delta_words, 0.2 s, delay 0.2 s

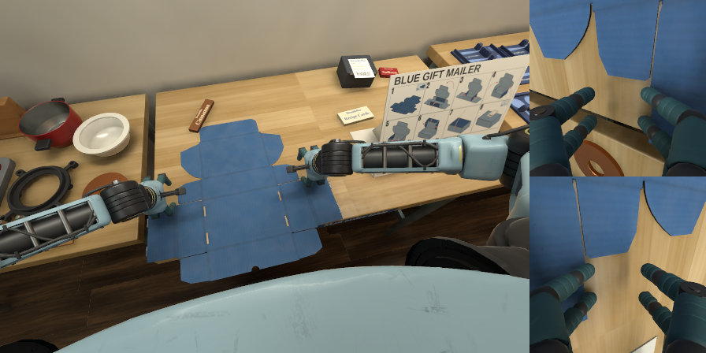R 135 601 372, -10 88 46, -19 -47 86, 49, tips 19 -32 131, 19 33 131, -19 33 131, -19 -33 131. L -295 602 276, -10 88 46, 19 48 -86, 49, tips 19 32 131, 19 -33 131, -19 -33 131, -19 32 131. Base. Head -13 60. Camera 631, 0 87 49, 100 0 0

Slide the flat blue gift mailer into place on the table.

R right 3 up 1 near 23 tipaway 0 open 2t500498500i500500500m500500500r500499500 L right 4 near 25 tipaway 0 open 3t500503500i500500500m500500500r500504500 B500500500
